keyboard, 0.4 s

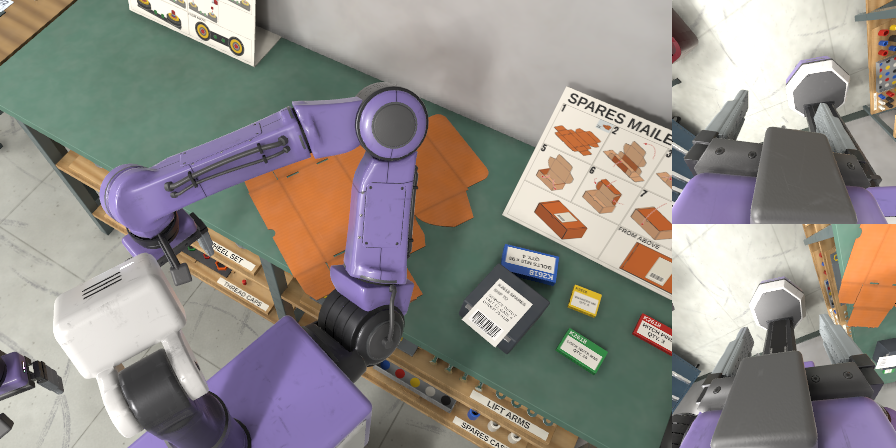R -273 853 410, 0 100 0, 74 0 67, 94. L -541 984 240, 0 100 0, 93 0 38, 94. Base. Camera 1131, -3 87 49, 100 3 0

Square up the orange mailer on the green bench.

R> w1 L> w1 B 56 -5 -10.6
